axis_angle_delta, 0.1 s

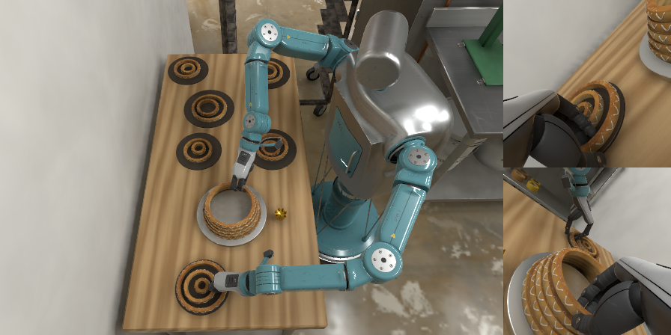R 538 52 961, 11 10 -99, 70 70 15, 8, tips 15 36 124, 21 58 125, 4 60 125. L 671 345 899, 8 -3 -100, -92 38 -9, 22, tips 15 -28 124, 21 -66 125, 4 -65 125. Base. Camera 679 612 1976, -16 -51 -84, -96 29 1

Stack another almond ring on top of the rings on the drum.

right position: 0.0 0.1 -0.2; rotation: -0.71 0.70 -0.06 5.6; gripper: 0.0; thumb: 0.2 1.6 -0.6; index: -0.1 -1.2 -0.4; middle: 0.0 -0.5 -0.3
left position: 0.0 0.0 -0.3; rotation: 0.57 0.29 0.77 0.1; gripper: 2.2; thumb: 0.0 0.0 0.0; index: 0.0 0.0 0.0; middle: 0.0 -0.1 0.0
base: 0.0 0.0 0.0
